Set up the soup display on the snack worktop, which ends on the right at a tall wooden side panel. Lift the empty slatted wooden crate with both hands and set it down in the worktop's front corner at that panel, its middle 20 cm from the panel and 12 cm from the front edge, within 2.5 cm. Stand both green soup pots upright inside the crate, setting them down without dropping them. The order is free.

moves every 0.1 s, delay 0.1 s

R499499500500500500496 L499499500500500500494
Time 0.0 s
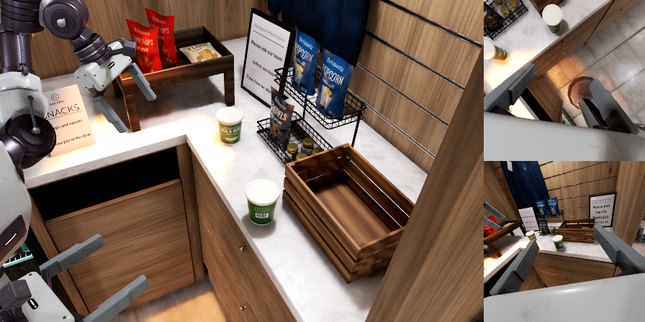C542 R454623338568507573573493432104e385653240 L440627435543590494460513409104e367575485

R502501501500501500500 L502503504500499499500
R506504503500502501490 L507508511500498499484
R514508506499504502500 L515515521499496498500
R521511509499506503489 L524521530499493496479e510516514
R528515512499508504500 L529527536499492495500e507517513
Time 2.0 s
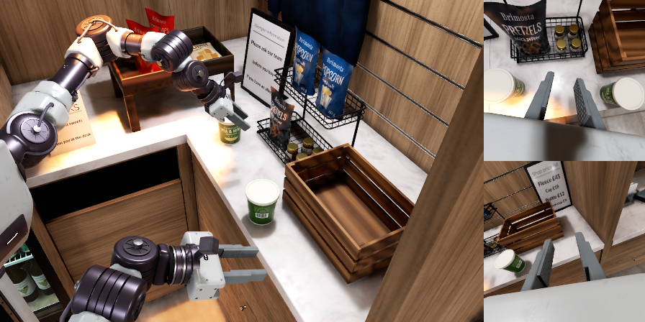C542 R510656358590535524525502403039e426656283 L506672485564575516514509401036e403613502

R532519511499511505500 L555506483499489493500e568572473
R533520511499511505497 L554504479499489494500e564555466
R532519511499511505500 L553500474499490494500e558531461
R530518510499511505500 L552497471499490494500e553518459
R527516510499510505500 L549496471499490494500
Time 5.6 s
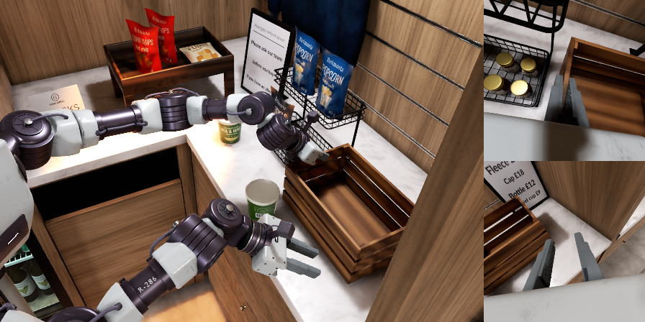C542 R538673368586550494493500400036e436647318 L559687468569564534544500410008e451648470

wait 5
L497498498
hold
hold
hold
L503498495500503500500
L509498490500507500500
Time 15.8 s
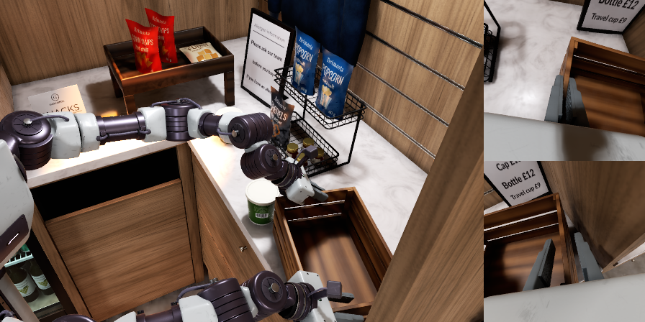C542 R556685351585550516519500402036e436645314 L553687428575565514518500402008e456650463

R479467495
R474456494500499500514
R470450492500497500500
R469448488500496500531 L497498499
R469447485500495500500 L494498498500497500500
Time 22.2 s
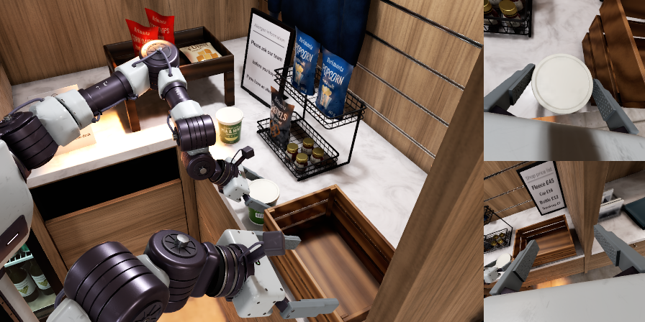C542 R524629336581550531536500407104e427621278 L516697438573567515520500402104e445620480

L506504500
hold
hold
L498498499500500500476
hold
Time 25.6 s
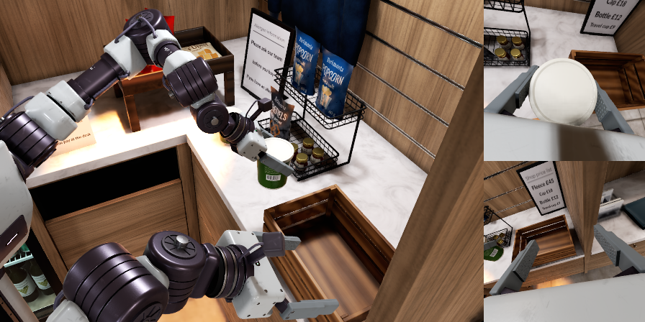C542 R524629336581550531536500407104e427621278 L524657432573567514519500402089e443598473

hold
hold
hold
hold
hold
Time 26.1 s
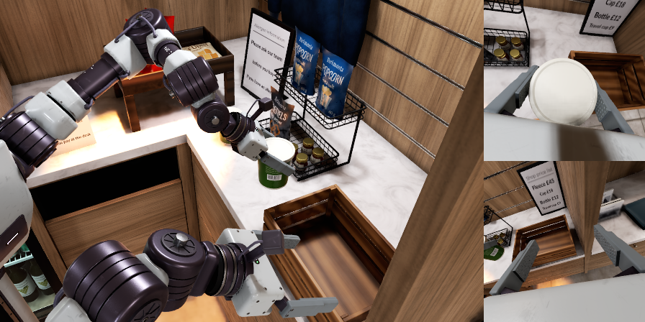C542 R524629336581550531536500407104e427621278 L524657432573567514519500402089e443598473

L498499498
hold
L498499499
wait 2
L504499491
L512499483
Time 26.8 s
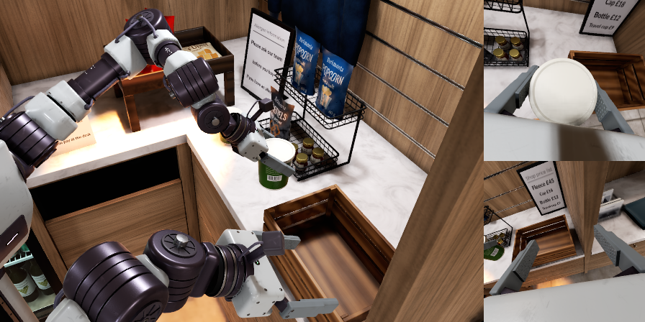C542 R524629336581550531536500407104e427621278 L525657432573567514519500402089e444598472

L522499471500501500500
L529498463500502500500
L534498457500503499500
L536498454500503499500
L537497453500503499500e524499449
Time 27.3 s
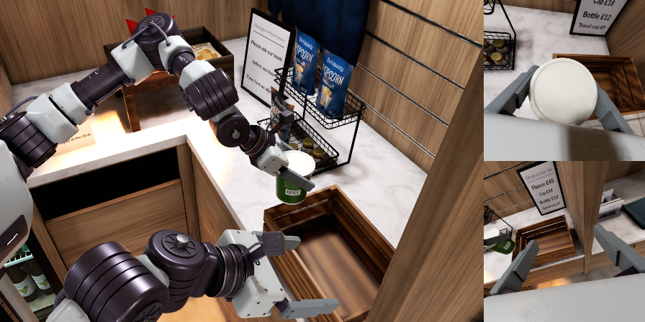C542 R525629336581550531536500407104e427621278 L536657418573567513517500401089e453595458

L537497453500503499500e521499446
L537497454500503499500
L536498454500503499500
L537498453500503499500
L536502454500503499500
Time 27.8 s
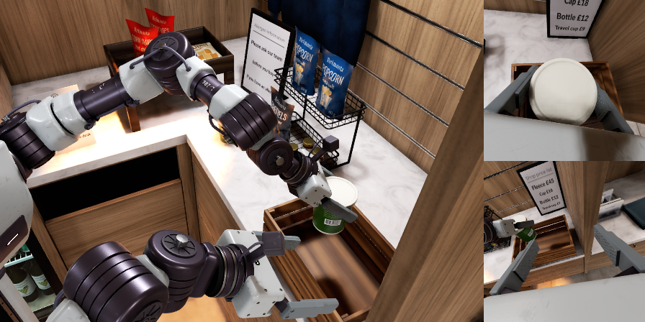C542 R524629336581550531536500407104e427621278 L556657396573567510513500401089e463596433

L532513459
L527527466500502499500
L517540478
L507549489
L501553498
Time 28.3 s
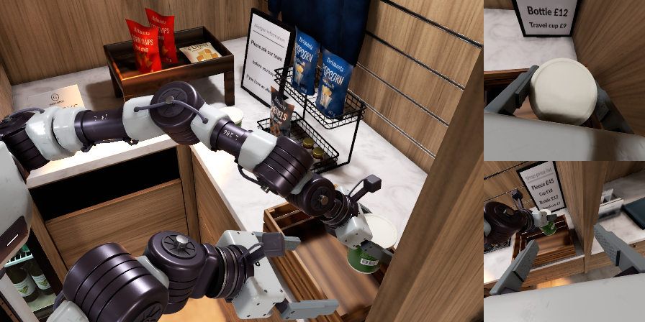C542 R524629336581550531536500407104e427621278 L571667377574567507509500400089e468608407

L498553501
L497547502
L497539501
L497527500
L497516499
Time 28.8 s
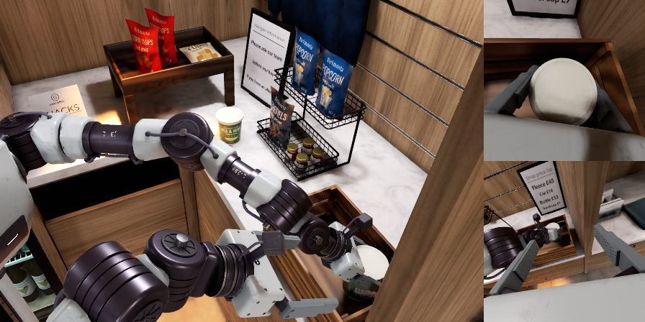C542 R524629336581550531536500407104e427621278 L572692377574567507509500400089e470624406

L497506500
hold
hold
hold
hold
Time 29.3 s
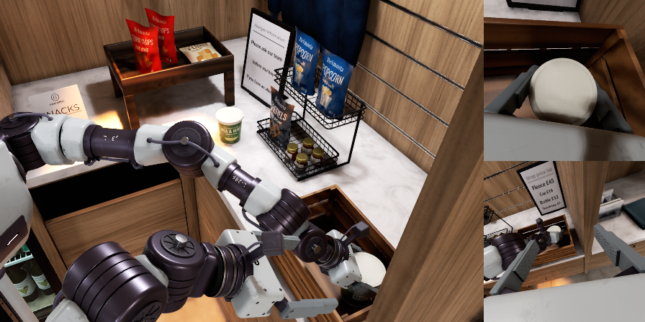C542 R524629336581550531536500407104e427621278 L572697377574567507509500400089e471627406

L498500500500501500515
hold
L498499501500500500500
hold
hold
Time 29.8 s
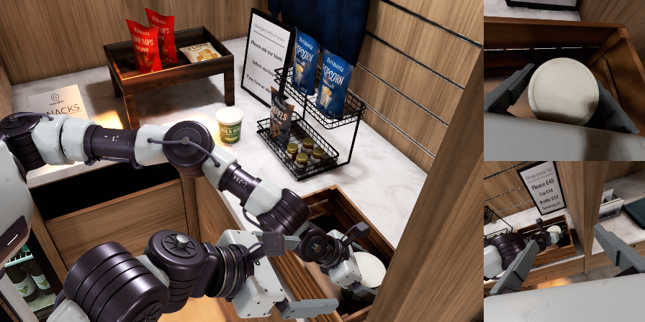C542 R524629336581550531536500407104e427621278 L572697377574567506509500400104e471627406

hold
L497498500
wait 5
L497499502
hold
L497498502
hold
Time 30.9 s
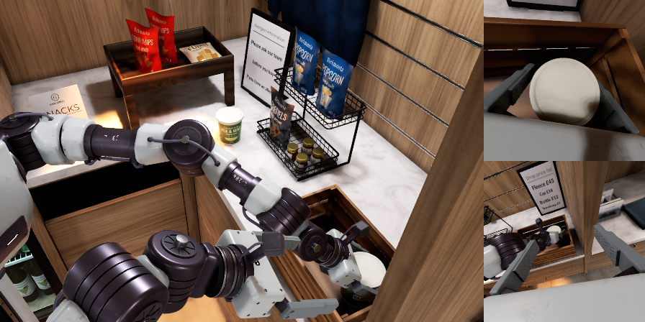C542 R524629336581550531536500407104e427621278 L572697377574567506509500400104e471627407

hold
hold
L494490500
L490479499
L486463499
L481454500
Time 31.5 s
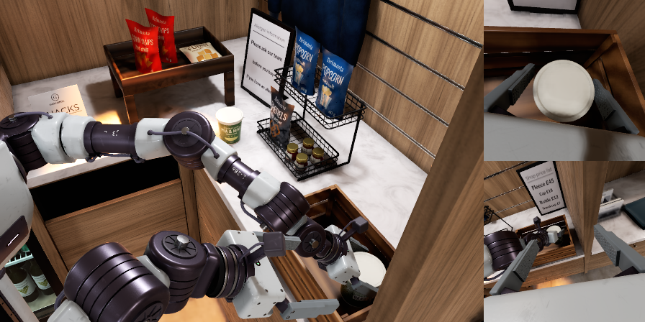C542 R525629336581550531536500407104e427621278 L570692377574567506509500400104e471623409

L477448504
L474449510500500500500
L471463525500501499500
L469479539500501498500
L468493549500501498500
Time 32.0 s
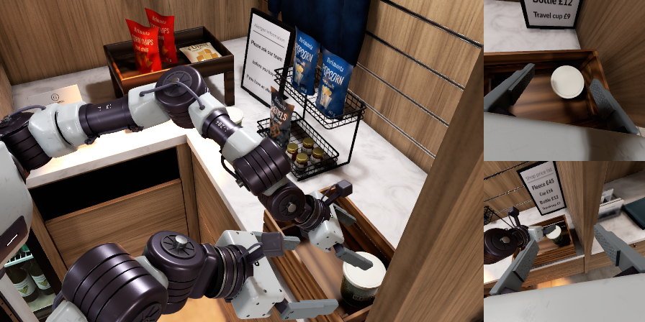C542 R524629336581550531536500407104e427621278 L558670383575566506508500400104e468606422

L469499552500501498500
L469503553500501498500
L469503552501501498500
L469503551501501498500
L469502551500501498500
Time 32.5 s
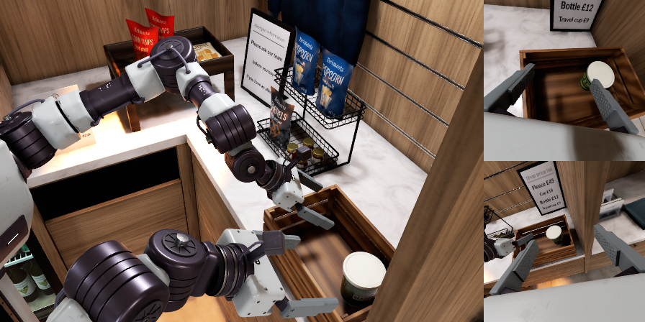C542 R524629336581550531536500407104e427621278 L544670408578562504506500400104e460605453

L468503553500501498500e466514556
L468503553500500498500e463516552
L469503553500498498500
L469503552500496499500
L469503552500495499500
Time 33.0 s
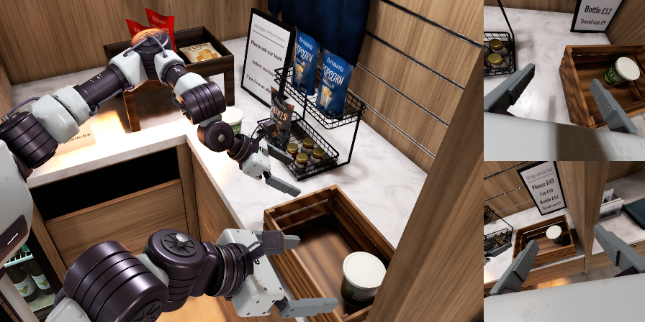C542 R524629336581550531536500407104e427621278 L529672435580559504506499400104e442613481

L469503552500493500500
L469503553500491500500
L468502554500489501500
L468502555500486502500
L468503556499484502500
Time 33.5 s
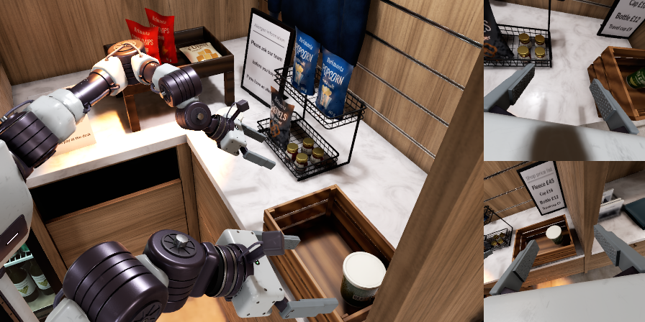C542 R524629336581550531536500407104e427621278 L514674461579560515520499402104e421627497

L467503555499483502500
L467504555499483503500
L470503551500484503500e481507506
L472503547500485503500e481497507
L472502546500484502500e481488507
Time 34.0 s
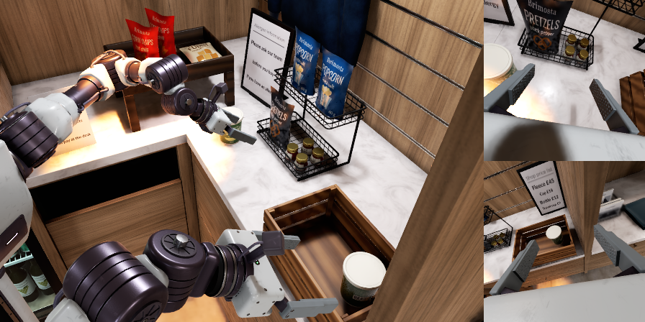C542 R524629336581550531536500407104e427621278 L499676487570563534545498411104e407637502

L469502550499483502500e477486506
L467502552499483502500e476488505
L468502550499484502500e477487505
L472502543500486502500e483486503
L480500531500489502500e491486500
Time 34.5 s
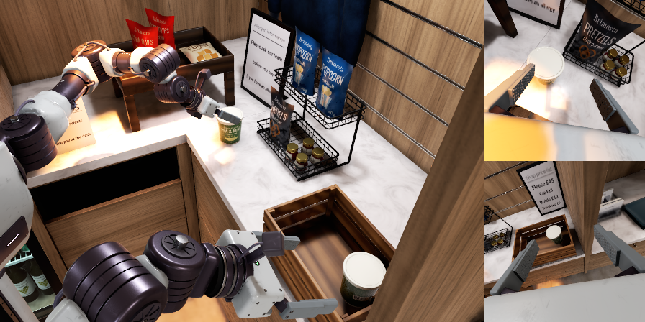C542 R524629336581550531536500407104e427622278 L484678512556566550567499426104e394631505

L486500519500493501500e494491500
Le498494500
L497499501
hold
hold
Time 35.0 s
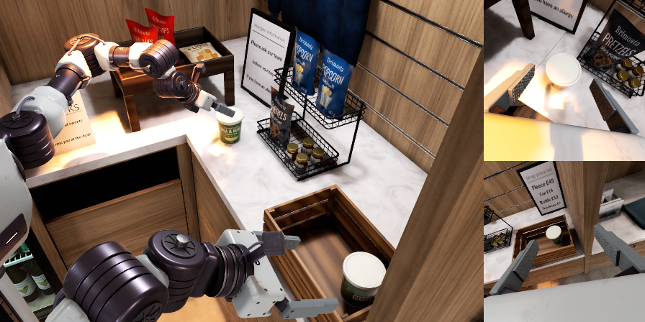C542 R524629336581550531536500407104e427621278 L480678519551567554573499432104e390627506

hold
hold
hold
L500499498
hold
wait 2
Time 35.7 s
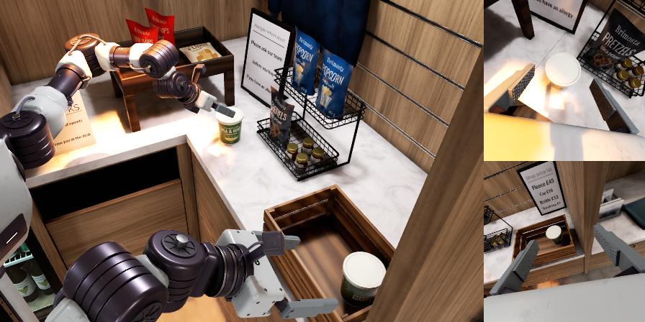C542 R524629336581550531536500407104e427621278 L480678519551567554573500432104e391627506

L502507502
L506516505e505496500
L513528511
L518535516
L520533519
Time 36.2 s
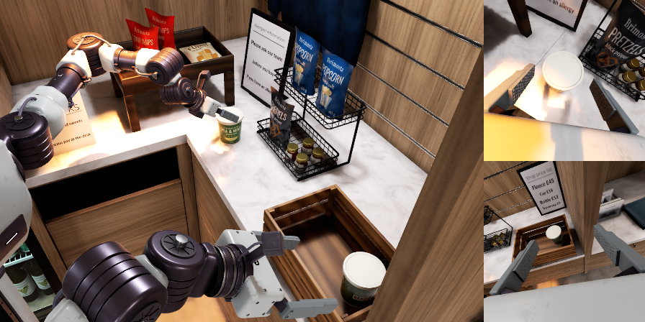C542 R524629336581550531536500407104e427621278 L484686522550567554573500432104e392626505

L518527520
L514520516
L509513511
L504506505
hold
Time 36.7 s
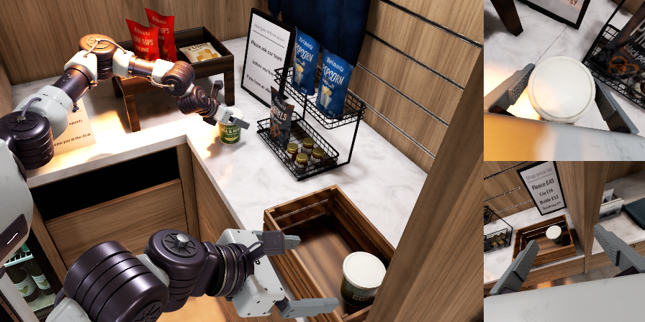C542 R524629336581550531536500407104e427621278 L492698530551567554573500432104e398627505

hold
L499498500500500500475
hold
hold
hold
hold
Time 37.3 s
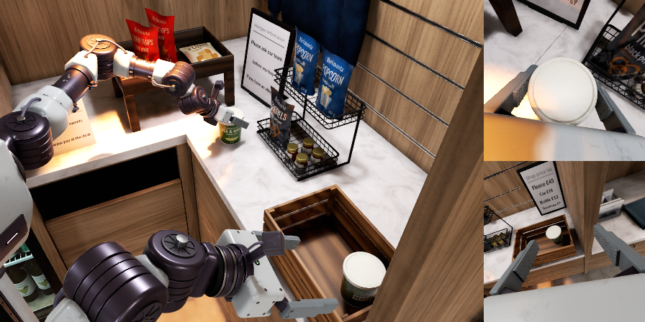C542 R524629336581550531536500407104e427621278 L493698530551567554573500432093e398627505

hold
hold
hold
hold
L498491499
L498481499
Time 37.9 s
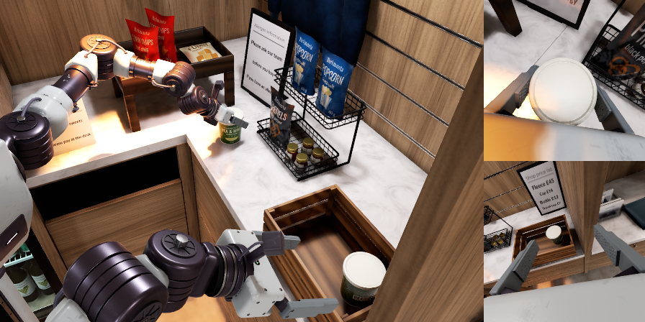C542 R524629336581550531536500407104e427621278 L493698530551567554573500432090e398627504

L499469498500503500500
L501461495500507500500
L505459488500510500500
L508464482500511500500e498502500
L509475482501509500500
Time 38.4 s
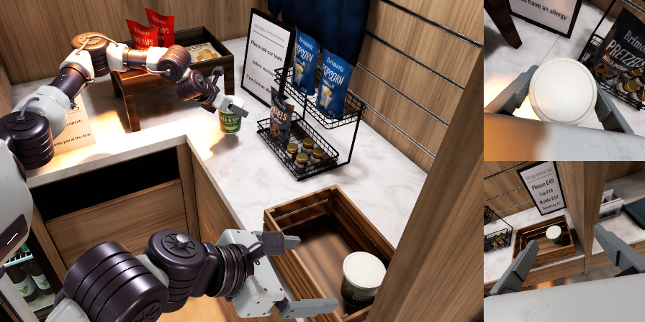C542 R524629336581550531536500407104e427621278 L494684528555567550567500426090e394626505

L508484485500506500500
L504492491
L500496496500501499500
hold
hold
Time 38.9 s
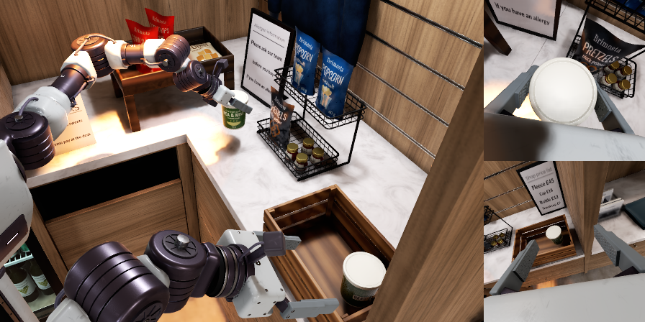C542 R525629336581550531536500407104e427621278 L497677522559567544560500420090e395626505

hold
L504495491500503500500
L509491481500506500500
L516485467500510500500
L521481458500513500500
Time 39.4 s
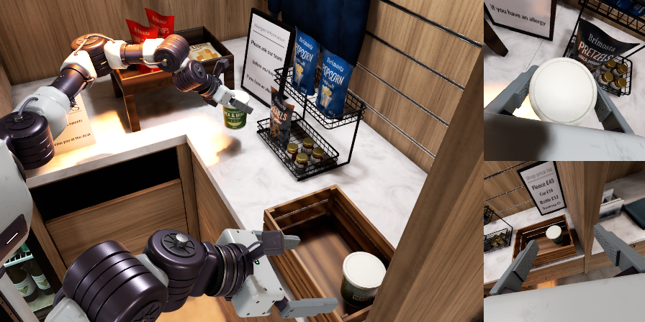C542 R524629336581550531536500407104e427621278 L499676520561567542557500418090e395626505

L524477450500516500500
L525476448500516500500
L526477446500516500500
L526479446500515500500
L526481447500513500500
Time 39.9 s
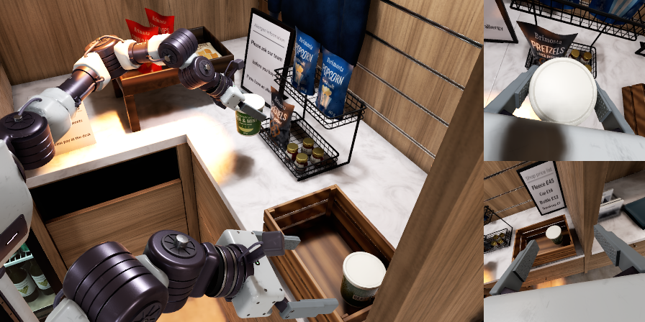C542 R524629336581550531536500407104e427621278 L511666496570567526535500406090e407627502

L526483447500510500500
L526485446500507500500
L526487446500505499500
L526490447e546494471
L525493447e545488468
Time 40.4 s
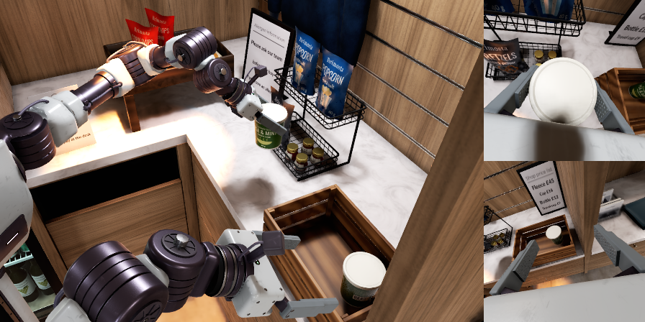C542 R524629336581550531536500407104e427621278 L525659470573567514519500402090e428628494

L525494447500498500500e544479463
L525496448500496500500e542476459
L525496448500494500500e541473453
L525498448500494500500e538472449
L525499448501494499500e534472445
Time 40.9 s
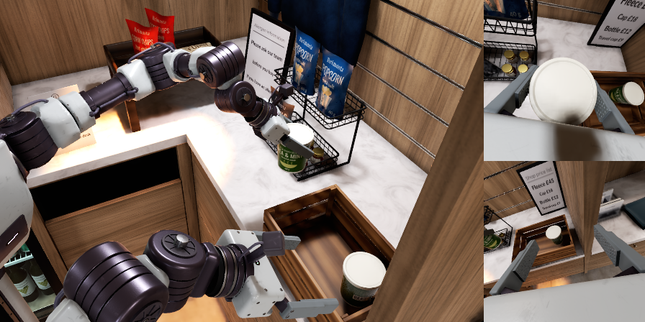C542 R524629336581550531536500407104e427621278 L538657445572567517523499403090e448618475

L524498449500494499500e530470440
L524499449500494500500e526472435
L524502450500494500500e522476431
L521514454500495500500e520490434
L518527461500496499500e518508444
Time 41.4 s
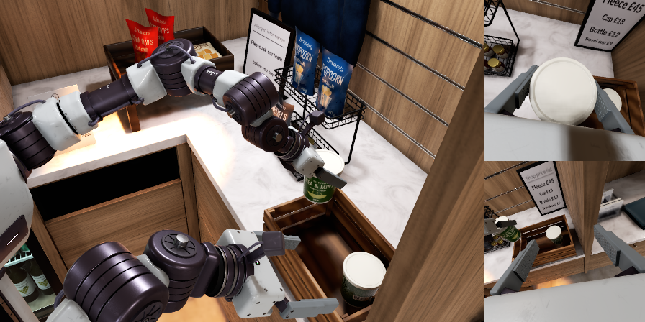C542 R524629336581550531536500407104e427621278 L552657420570567525533500406090e462604446

L511542474500497500500e514523463
L505551488e512531480
L500557497e509536493
L497556500e507537498
L496549500e506533497
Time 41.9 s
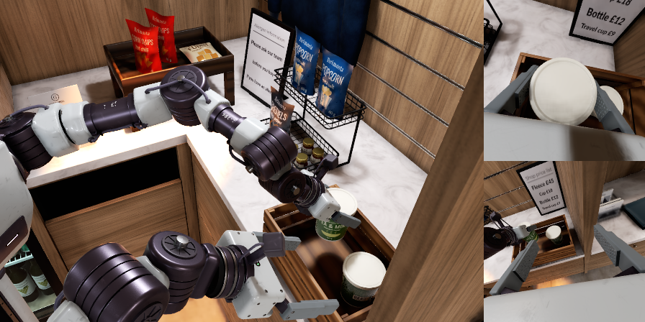C542 R525629336581550531536500407104e427621278 L558677408569567528538500407090e468612430

L497539499e504525495
L498527499
L498517499
L498507499
hold
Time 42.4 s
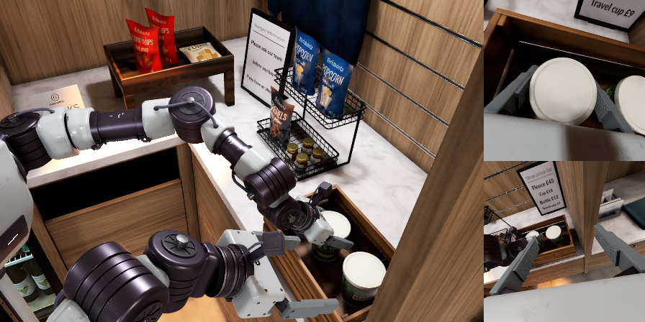C542 R524629336581550531536500407104e427621278 L558696408569567528538500407090e470623430

hold
hold
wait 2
L498499500500500500514
hold
hold
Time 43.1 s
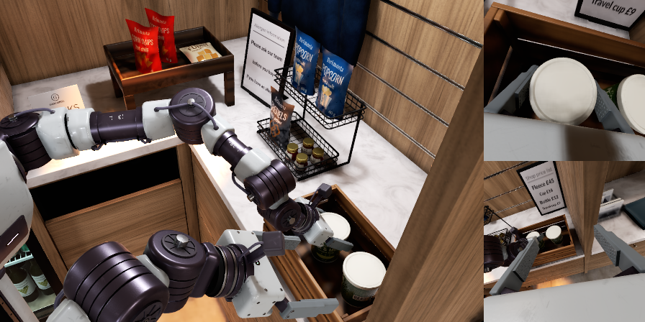C542 R524629336581550531536500407104e427621278 L558696408569567528538500407090e470623430

hold
hold
hold
L497497499
L495489498
L492479497
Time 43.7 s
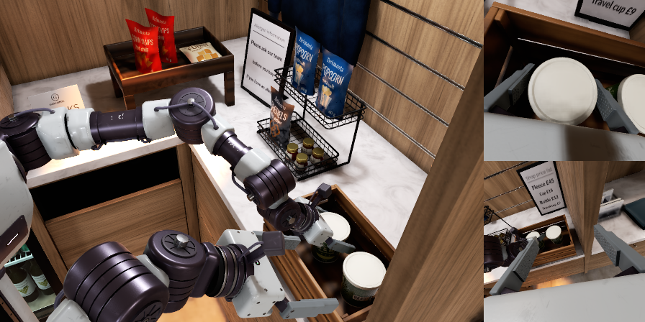C542 R524629336581550531536500407104e427621278 L558696408569567528537500407104e470623430

L487465495
L483454494
L479447493500500499500
L475446493501501498500e492462500
L468450494501503497500e487453502
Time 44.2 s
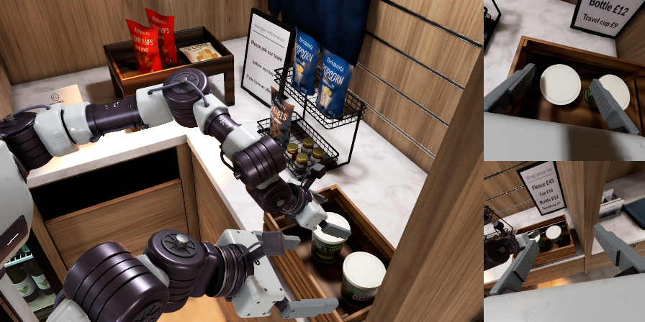C542 R524629336581550531536500407104e427621278 L551677406570566527537499407104e468614433

L461455495502504496500e483449503
L457463498502505495500e480452504
L458469500503505494500e479456501
L465479501502504495500e483468499
L476486500502502497500e489479497
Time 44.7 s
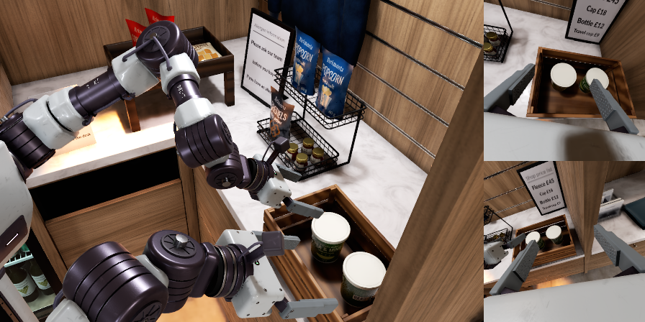C542 R524629336581550531536500407104e427621278 L533658404578559523529499404104e459590436

L487493499501501499500e495489496
hold
hold
hold
hold
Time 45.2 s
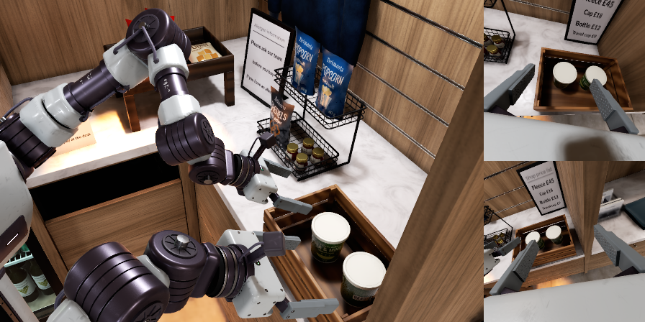C542 R525629336581550531536500407104e427621278 L529655404579557522528500404104e456584436

L498498500
hold
hold
hold
hold
hold
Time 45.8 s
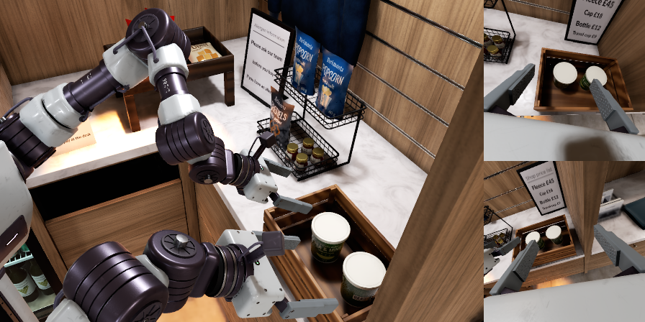C542 R524629336581550531536500407104e427621278 L529655404579557523528500404104e456584436

hold
hold
hold
hold
hold
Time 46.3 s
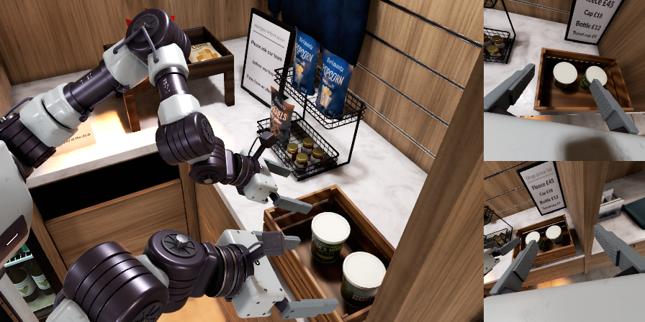C542 R524629336581550531536500407104e427621278 L528655404579557523528500404104e456584436

done
